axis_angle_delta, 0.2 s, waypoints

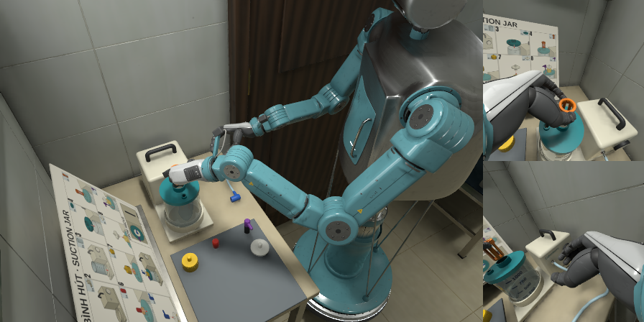R 542 -2 920, 47 73 -50, 84 -54 0, 30, tips 15 24 124, 21 70 125, 4 70 126. L 640 165 1001, 43 -64 -64, -83 -56 0, 18, tips 15 -24 124, 15 -68 125, 6 -45 62. Base. Camera 419 806 1687, 4 -71 -70, -100 -7 1

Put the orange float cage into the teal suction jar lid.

right position: 0.0 0.0 0.0; gripper: 3.1; thumb: 0.0 0.0 0.0; index: 0.0 0.0 0.0; middle: 0.0 0.0 0.0
left position: 0.1 0.1 -0.1; rotation: -0.28 -0.63 0.72 0.2; gripper: 0.3; thumb: 0.1 -1.8 -0.5; index: 0.2 1.7 -0.5; middle: 0.0 0.0 0.0
base: 0.0 0.0 0.0
